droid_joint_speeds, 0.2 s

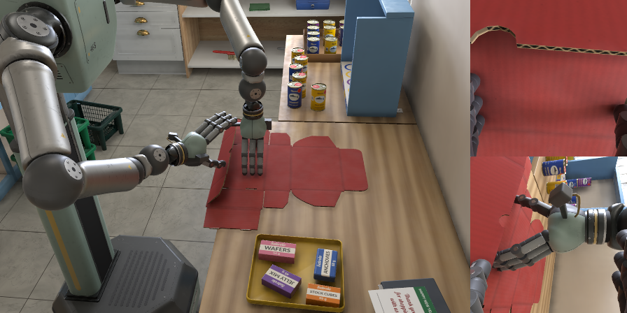R joints 52 58 -115 124 36 -12 45, 446 -47 929, 63 74 -25, 16 19 97, 126, tips 0 -70 147, 23 74 147, 0 74 147, -23 74 147. L joints 83 13 -110 82 -67 -4 69, 522 47 817, 0 -1 -100, -1 100 -1, 126, tips 0 76 145, 23 -75 147, 0 -74 146, -23 -74 146. Torso joints 777. Base. Camera 647 -1095 1642, -13 80 -58, 99 12 -5

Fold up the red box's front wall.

[-0.19, 0.16, -0.14, 0.29, 0.33, 0.17, -0.39, 0.00, 0.000, -0.010, -0.006, 0.000, 0.000, 0.000, 0.000, 0.000, 0.000, 0.000, 0.000, 0.000, 0.00, 0.00, 0.00, 0.01, 0.00, 0.00, 0.00, 0.07, 0.000, 0.000, 0.000, 0.000, 0.000, 0.000, 0.000, 0.000, 0.000, 0.000, 0.000, 0.000, -0.001, 0.000, 0.000, 0.00]
